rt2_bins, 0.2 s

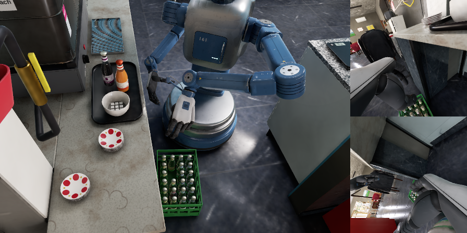R 260 -224 540, 38 92 7, 86 -32 -41, 136, tips 21 -16 175, 30 148 177, 6 149 178, -18 150 173, -40 147 146. L 646 -58 690, 22 -26 -94, -94 -30 -13, 42, tips 21 -35 177, 34 -98 178, 8 -98 178, -14 -57 94, -31 -56 85. Camera 1381 156 1726, -61 -16 -77, -32 95 5

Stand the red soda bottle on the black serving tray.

0 128 128 128 128 128 128 0 128 128 128 128 128 128 128 128 128 128 128 128 128 128 128 133 140 91 129 128 146 177 128 128 128 128 128 128 128 128 128 128 128 128 128 128 128
